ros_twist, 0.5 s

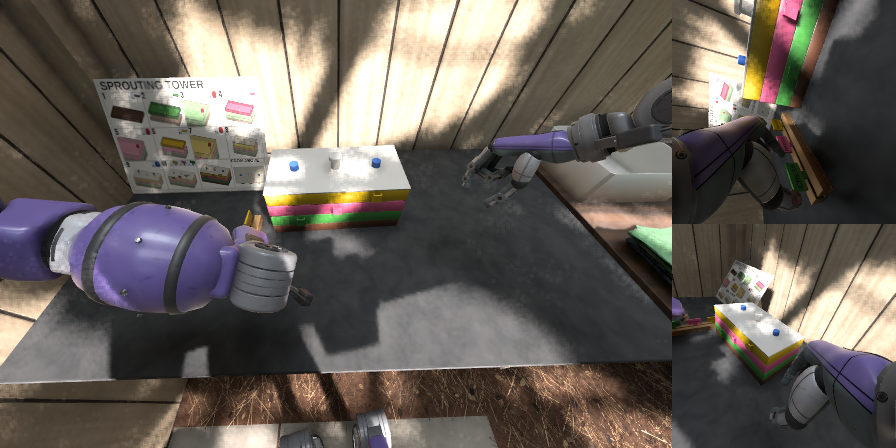R 421 -347 187, -7 30 -95, 95 31 3, 22, tips 15 21 124, 15 73 126, 6 44 74, -10 40 66. L 432 135 68, 12 63 -77, -98 19 0, 35, tips 15 -13 124, 15 -81 125, 7 -44 75, -10 -40 67. Base. Camera 169 -16 480, 61 -13 -78, -21 -98 0

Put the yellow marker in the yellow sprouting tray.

right_twist: {linear: {x: 0.000, y: 0.000, z: 0.000}, angular: {x: 0.00, y: 0.00, z: 0.00}}
right_gripper: {position: 0.022}
right_thumb: {thumb_x: 0.000, thumb_y: 0.000, thumb_z: 0.000}
right_index: {index_x: 0.000, index_y: 0.000, index_z: 0.000}
right_middle: {middle_x: 0.000, middle_y: 0.000, middle_z: 0.000}
right_ring: {ring_x: 0.000, ring_y: 0.000, ring_z: 0.000}
left_twist: {linear: {x: 0.002, y: 0.011, z: -0.013}, angular: {x: 0.00, y: 0.00, z: 0.02}}
left_gripper: {position: 0.035}
left_thumb: {thumb_x: 0.000, thumb_y: 0.000, thumb_z: 0.000}
left_index: {index_x: 0.000, index_y: 0.000, index_z: 0.000}
left_middle: {middle_x: 0.000, middle_y: 0.000, middle_z: 0.000}
left_ring: {ring_x: 0.000, ring_y: 0.000, ring_z: 0.000}
cmd_vel: {linear: {x: 0.000, y: 0.000}, angular: {z: 0.000}}
